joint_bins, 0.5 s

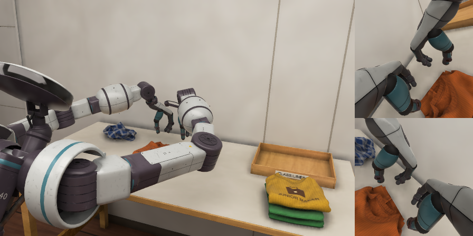R joints 124 30 -71 68 68 -74 21, 995 -155 893, -8 -3 -100, 96 27 -8, 41, tips 21 28 153, 30 89 155, 6 89 154. L joints 127 14 -75 55 75 -69 10, 1010 -22 894, -7 4 -100, -86 51 8, 40, tips 21 -28 153, 30 -88 155, 6 -88 155. Torso joints 239. Base. Camera -501 -771 1487, 87 38 -30, 41 -91 3

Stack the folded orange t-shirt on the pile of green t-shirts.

125 136 127 151 119 124 154 149 128 120 128 128 137 128 128 137 128 127 139 122 154 121 130 155 151 128 137 128 128 119 128 128 119 128 128 128 128 128
